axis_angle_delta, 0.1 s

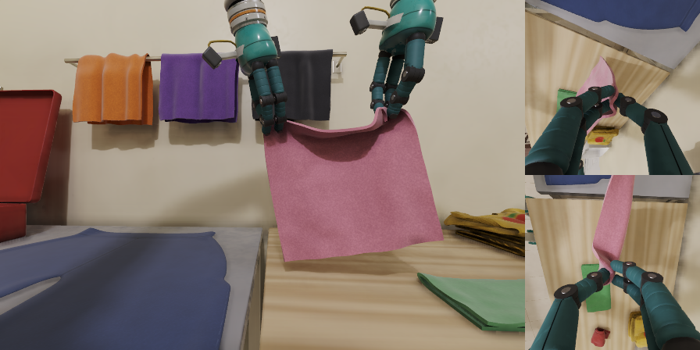R 555 -156 1064, 15 14 -98, 98 7 16, 0, tips 0 -11 146, 12 5 148, -12 5 146. L 571 33 1046, 27 -20 -94, 90 40 17, 0, tips 0 8 146, 12 -5 147, -12 -4 148. Base. Head 6 0. Camera 182 9 959, 100 10 0, 10 -100 0

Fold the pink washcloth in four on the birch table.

right position: 0.5 -0.3 -0.4; rotation: 0.27 0.22 -0.94 1.6; thumb: 0.0 1.7 -0.8; index: 0.0 -1.4 -0.7; middle: 0.0 -1.2 -0.5
left position: 0.1 0.0 0.1; rotation: 0.47 0.11 -0.88 6.3; thumb: 0.0 -1.7 -0.9; index: 0.0 1.2 -0.6; middle: 0.0 1.5 -0.7
